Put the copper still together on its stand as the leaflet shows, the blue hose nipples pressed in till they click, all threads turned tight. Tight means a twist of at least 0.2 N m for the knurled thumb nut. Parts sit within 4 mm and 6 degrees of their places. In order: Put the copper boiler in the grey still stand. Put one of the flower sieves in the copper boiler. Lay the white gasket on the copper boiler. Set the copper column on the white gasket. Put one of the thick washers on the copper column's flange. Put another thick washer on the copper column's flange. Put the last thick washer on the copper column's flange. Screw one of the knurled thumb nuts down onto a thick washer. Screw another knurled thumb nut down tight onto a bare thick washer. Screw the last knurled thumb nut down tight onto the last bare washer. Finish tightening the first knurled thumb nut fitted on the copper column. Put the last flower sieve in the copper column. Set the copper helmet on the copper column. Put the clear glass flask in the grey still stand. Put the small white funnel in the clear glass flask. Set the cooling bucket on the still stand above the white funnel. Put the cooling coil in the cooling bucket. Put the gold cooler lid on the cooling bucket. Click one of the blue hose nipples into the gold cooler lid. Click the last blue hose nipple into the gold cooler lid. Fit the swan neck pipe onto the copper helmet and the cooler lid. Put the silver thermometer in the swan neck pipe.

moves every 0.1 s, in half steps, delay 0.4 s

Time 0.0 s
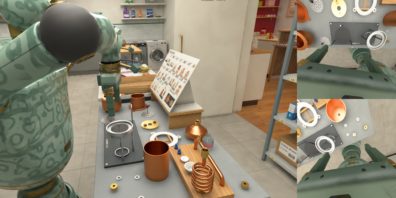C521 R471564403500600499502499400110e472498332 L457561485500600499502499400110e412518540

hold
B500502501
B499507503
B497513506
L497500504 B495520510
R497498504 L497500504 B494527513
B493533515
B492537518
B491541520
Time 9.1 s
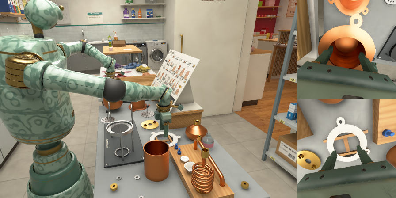C521 R517629466501600499523499403063e468551419 L432608566499600499522499402081e378529607

L552432422501508496500
L543436418501508496500
L535438413500508498500
L526440407500508498500
L519442404500508498500
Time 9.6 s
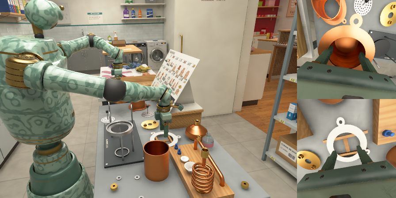C521 R517629466500600499523499403063e468551419 L449591550499600498516498401081e399518598

L507448400498510498500
L497458398498508498500
L488470394500508498500
L480484395500508498500
L474504402500508500500
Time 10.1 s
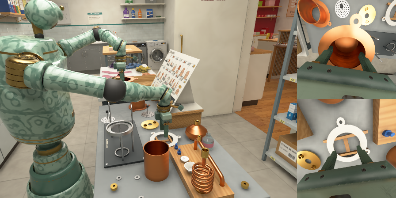C521 R517629466500600499523499403063e468551419 L458577527499600499509499400081e415507583

L474522416498506500500
L480546442498504500500
L487566467500504500500
L492574486
L496572497500500500503
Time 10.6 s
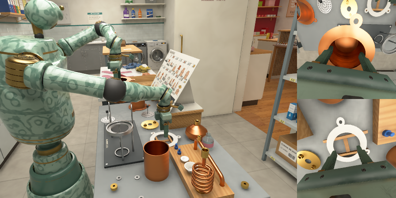C521 R517629466500600499523499403063e468551419 L455572501500600499502499400081e426500565

L498568502
L498564502500500500500
L498554502
L498542502
L499520504
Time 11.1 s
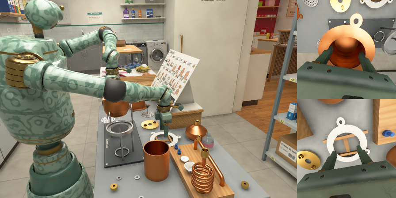C521 R517629466500600499523499403063e468551419 L452589492500600499499499400080e434509557

L498504502
L498494502
hold
hold
hold
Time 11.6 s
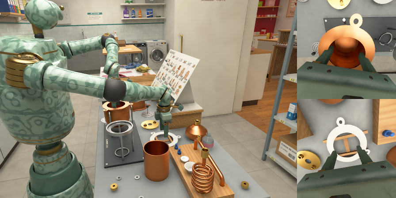C521 R517629466500600499523499403063e468551419 L452603492500600499500499400079e436518556

hold
L500494500500494500500
L500494502500488500500
L500494502500480500500
L499494504500476498500
L500494502500476498500
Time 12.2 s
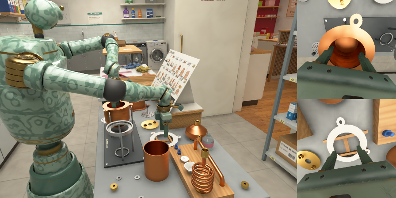C521 R517629466500600499523499403063e468551419 L452603492500600499500499400079e436518556

L498494502500480500500
L498496502500488500500
L498502502502494500500
L498508500
L498514498
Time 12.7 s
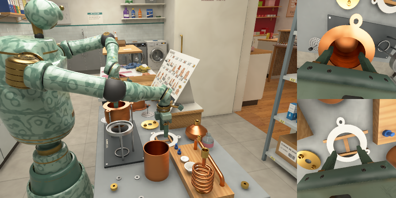C521 R517629466500600499523499403063e468551419 L452603492500600499519499402079e436517556

L498522500
L498526500
L498522500
L498516500
L498506500
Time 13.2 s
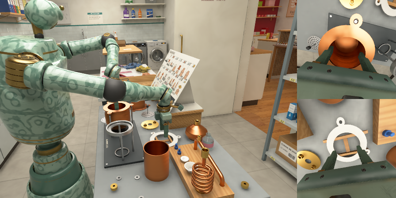C521 R517629466500600499523499403063e468551419 L452607493500600500523500403079e437518555

hold
L498498500500500500500
hold
hold
L498498500500500500490
L498496500500500500490
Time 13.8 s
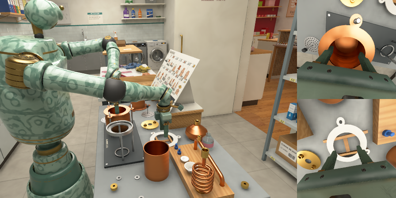C521 R517629466501600499523499403063e468551419 L452612493500600499523499403079e438522554

L498496500500500498493
L498494500500500498496
L498480500
L500460502
L497440508500500502500
L489430518499500504495
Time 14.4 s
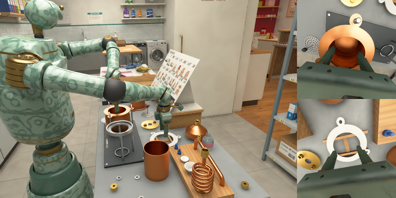C521 R517629466501600499523499403063e468551419 L452611492500600499523499403067e437522554

L472432542499500506500e469460549
L456440567499500508488
L445454584498500510500
L440468591498500512492
L440496591498500512500
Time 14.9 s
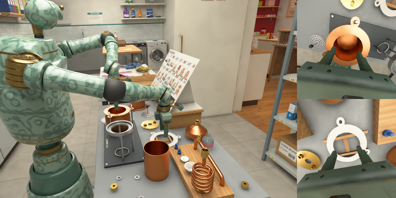C521 R517629466500600499523499403063e468551419 L451600494499600499523499403060e435514557

L445528584498500512500
L454564569500500510500
L464590553501500508500
L471600540
L476596532499500504500
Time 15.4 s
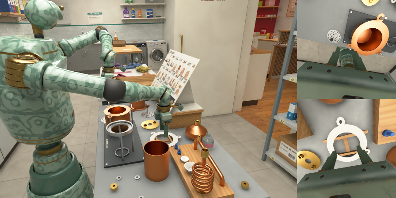C521 R517629466501600499523499403063e468551419 L438590515492600496523498403040e420508579

L481574525
L487552518
L492526509
L497508504500500500500
hold
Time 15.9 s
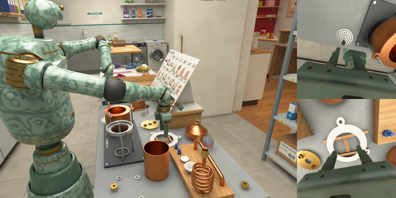C521 R517629466501600499523499403063e468551419 L429612528486599495524499403040e414524590

hold
hold
hold
hold
L498518498
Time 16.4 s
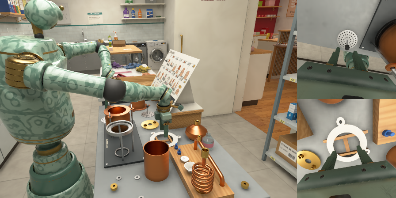C521 R517629466501600499523499403063e468551419 L428619530485599495524499403040e412529591

L497538495
L496544497
L498534498
L500520498500500500500
hold
L500500500
L498498500500500500460
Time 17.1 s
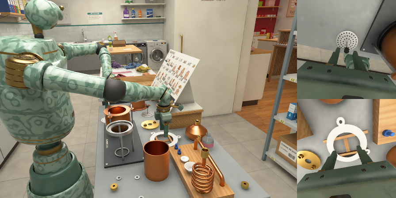C521 R517629466501600499523499403063e468551419 L427625530485599495524499403040e414533590

hold
hold
L500500500
hold
hold
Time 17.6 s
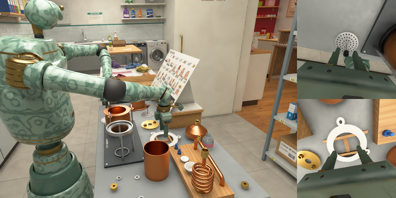C521 R517629466501600499523499403063e468551419 L427628530485599495524499403035e414535589

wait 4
L502480500
L506458501
L520430499
L533414498
L547404496
L554404493
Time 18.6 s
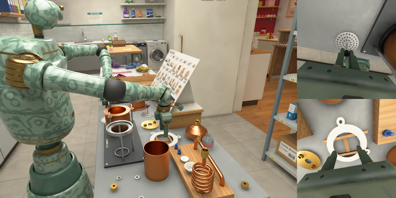C521 R517629466501600499523499403063e468551419 L427626530485599495524499403015e414534590

L556402491
L555400487
L554404479
L556414469
L555440453
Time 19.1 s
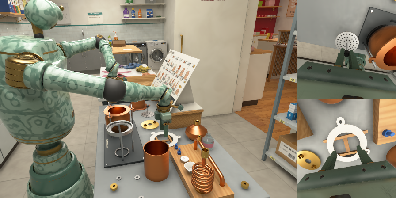C521 R517629466501600499523499403063e468551419 L437605529485599495523499403015e414520589

L550468434
L533500412
L513518399
L491526397
L478526405
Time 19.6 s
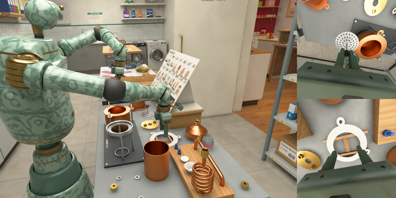C521 R517629466501600499523499403063e468551419 L452583523485599495523499403015e419507580

L476522427
L480516450
L488508476
hold
hold
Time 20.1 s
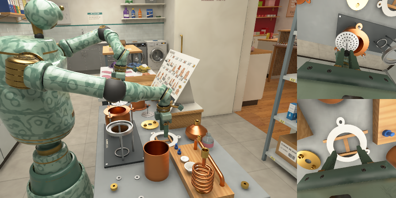C521 R517629466501600499523499403063e468551419 L454586499484599496523500403015e431507561

hold
hold
hold
hold
L500510502
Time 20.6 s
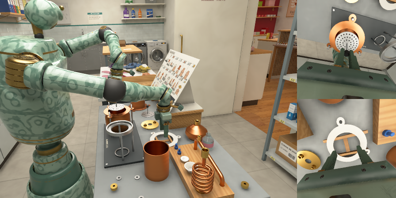C521 R517629466501600499523499403063e468551419 L452589492485599495523499403015e434508556

L500520502
L498526502
L498528500
L498538498
L500548498
L500556500
L498556500
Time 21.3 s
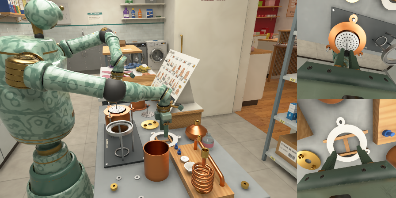C521 R517629466501600499523499403063e468551419 L452593493485599495523499403015e434510556

L498556500
L498558500
L498556500
L498550500
L498538498
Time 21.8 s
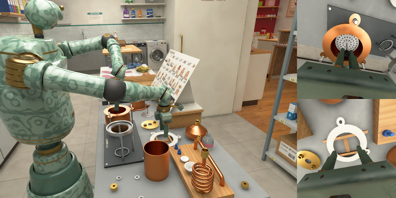C521 R517629466501600499523499403063e468551419 L451606492484599495523499403015e437518555

L500524500
L500512500
hold
hold
hold
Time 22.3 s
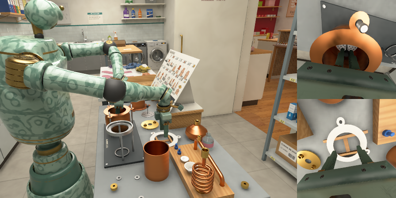C521 R517629466501600499523499403063e468551419 L451619492484599495523499403015e439528553

hold
R498510500 L498500500500500500519
R498524500
R498536500
R500540498 L500496500
R498536500 L500484500
R500526500 L500472500
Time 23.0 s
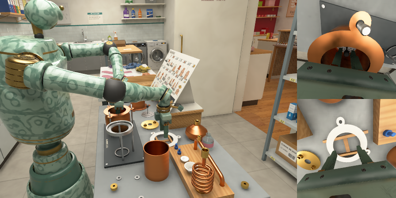C521 R517630466500600499523499403063e467552419 L451620492484599495523499403034e439529553

L498460500
R500502500502500498528 L498454502
L500448502
R500496500 L499444504
L504436513
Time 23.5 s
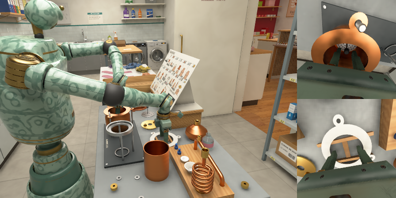C521 R517639466500600499523499403063e465557423 L452617492485599495523499403034e438527553

L507432528
R498498500 L512442557500500498500
L518458582501500496506
L522472597501502496500
L525480604503502496508
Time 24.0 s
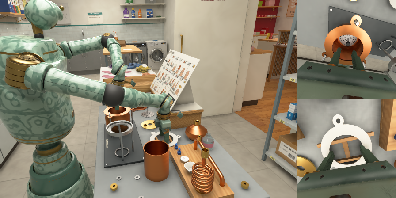C521 R517639466501600500523500403081e465558423 L452602494485599495523499403034e436518556

L525488604503502496500
L524496606503500496506
L524508606503500496500
L524514606503502494506
L522518605501502494500
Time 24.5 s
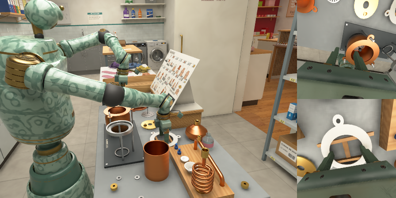C521 R517639466501600500523500403081e465557422 L458593517489599496522498403046e427512572

L523522603501500494504
L523528601503500494500
L525530602503502494500
L523532599
L523534599503500494500
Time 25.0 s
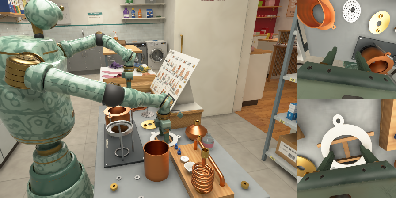C521 R517639466501600500523500403081e465557422 L464596544493600496521498402062e416516586

L521534591503500494500
L520534585503502494500
L515526566
L511518544501500496500
L506508521
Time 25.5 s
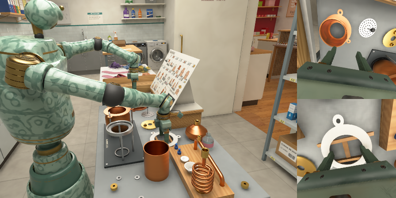C521 R517639466501600500523500403081e465557422 L471605570497600498521498402062e409525593

hold
hold
hold
hold
hold
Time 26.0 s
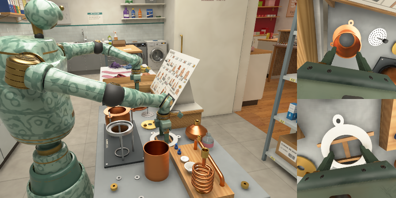C521 R517639466501600500523500403081e465557422 L474610583499600498520498402062e407530595

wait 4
R498480502
R493458503
R485434505e516456466
R472418511e519446463
R461410516e516442464
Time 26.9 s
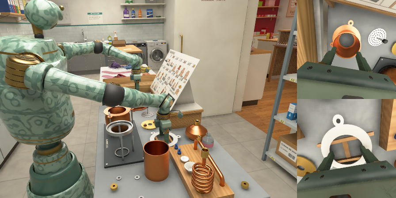C521 R517639466501600500523500403081e465557422 L474610583500600498520499402062e407530595

R452408520
R448406521
R447406523
R447408525
R445410525
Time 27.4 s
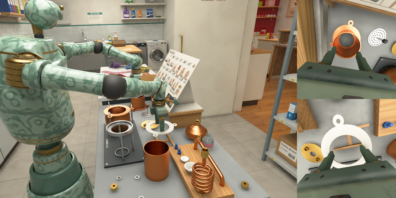C521 R511620469502600500523500403081e469547414 L474610583500600498520498402062e408530594

R438418528
R429426532
R416452538
R408480541
R403506544
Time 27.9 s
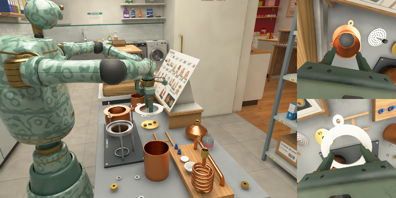C521 R497596475502600500523500403081e470532409 L474610583500600498520498402062e408530594

R403520544500500502504
R410530541
R419532537
R436526528
R458518517
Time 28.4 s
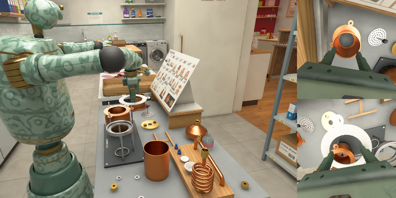C521 R475590486502600500523500403081e470523414 L474610583500600498520499402062e408530594

R478508508
hold
hold
hold
hold
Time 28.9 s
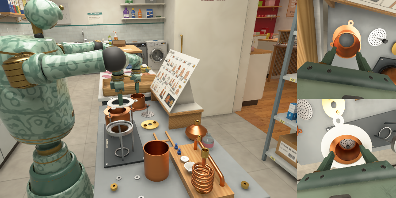C521 R459597493501600500523500403080e469524424 L474610583500600498520499402062e408530594

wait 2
R485504493
R471510489498500500500
R473512491
R483512495
R492514497
R496516497
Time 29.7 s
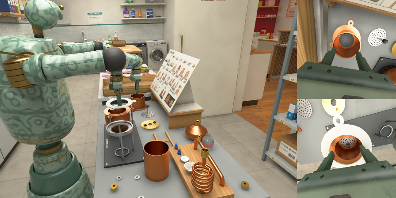C521 R456597493501600500523500403080e469524424 L474610583500600498520499402062e407530594

R498518500
R500524500
R500524500
R500522498
R498512500
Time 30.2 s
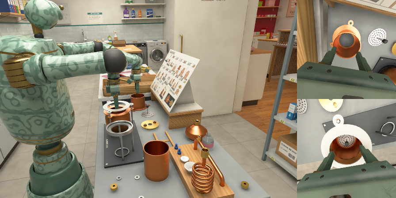C521 R454601492501600499523499403080e469526425 L474610583500600498520499402062e407530594

R498504500
hold
hold
hold
R498500500500500500490 L500518500
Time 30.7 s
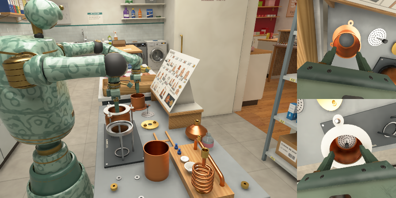C521 R454606492501600499523499403079e469530425 L474610583500600498520499402062e407530594

R498498500500500500490 L500540498
R500498502502500500496 L500556498502502498500
R500494500 L500556498
R499478496500500500500 L498548498
R500458488 L500534500
R504442466 L500516500
R508436441500500502496 L498504500500500500531
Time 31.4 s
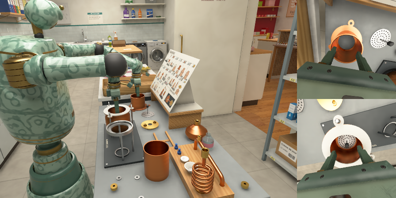C521 R454606492501600500523499403065e469530425 L474619583500600499519499402062e409534593

R513444415499500504500
R516458397499500504493 L500496500
R517468387497500504500e488486382
R518474385497500506494 Le500494500
R518482383
